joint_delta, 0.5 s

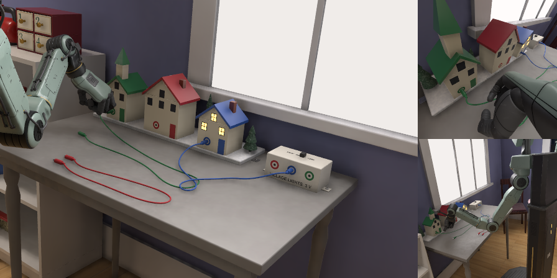R joints -48 27 99 -26 -104 91, 557 417 855, 14 45 -88, 71 -67 -23, 11, tips 22 35 129, 23 78 131, 8 52 89, -14 49 80. Torso joints 536. Base. Camera -141 -1081 1347, 59 73 -33, 79 -60 9

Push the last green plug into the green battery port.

R537408618574579284499t500500500i500500500m500500500r500500500 B500500500
